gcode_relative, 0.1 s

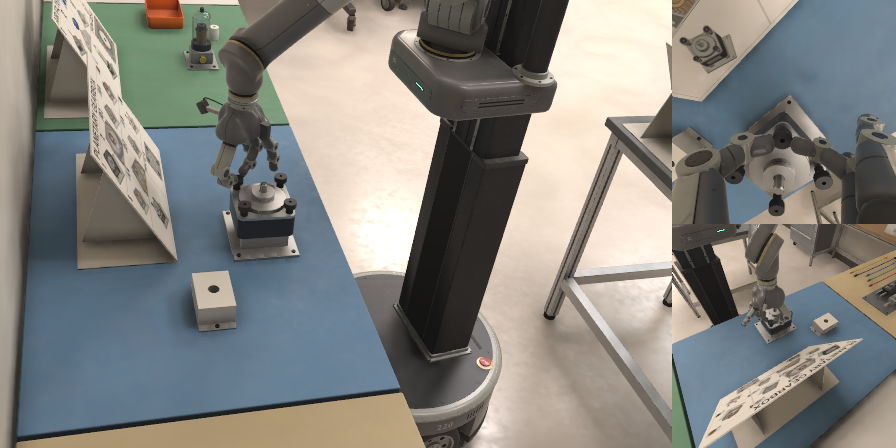R 537 55 120, 1 0 -100, -77 -64 0, 18, tips 0 -24 159, 30 103 173, 0 18 160, -30 95 176. Base. Camera 960 1364 1044, -37 -72 -59, -92 37 12

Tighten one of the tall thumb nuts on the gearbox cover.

G91 G1 X-0.6 Y1.0 Z0.1 A0.0 B0.0 C1.6 S21.2
M100 (thumb) 0.0 -1.1 0.1
